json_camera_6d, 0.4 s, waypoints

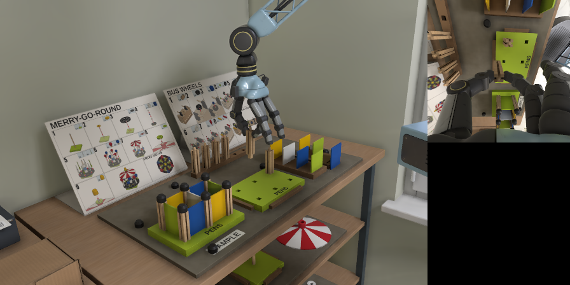R 114 -38 1292, 9 94 34, 71 18 -68, 12, tips 0 -19 174, 30 94 177, 0 16 177, -30 94 177. Camera 627, -5 -93 -36
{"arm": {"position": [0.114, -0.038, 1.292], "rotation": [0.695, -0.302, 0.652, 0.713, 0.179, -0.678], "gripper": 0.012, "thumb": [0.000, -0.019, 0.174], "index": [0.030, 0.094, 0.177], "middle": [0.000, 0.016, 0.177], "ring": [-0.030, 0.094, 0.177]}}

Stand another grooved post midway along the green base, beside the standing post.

{"arm": {"position": [0.124, 0.020, 1.280], "rotation": [0.693, -0.301, 0.655, 0.715, 0.169, -0.679], "gripper": 0.000, "thumb": [0.000, 0.012, 0.158], "index": [0.030, 0.094, 0.177], "middle": [0.000, -0.032, 0.146], "ring": [-0.030, 0.094, 0.177]}}
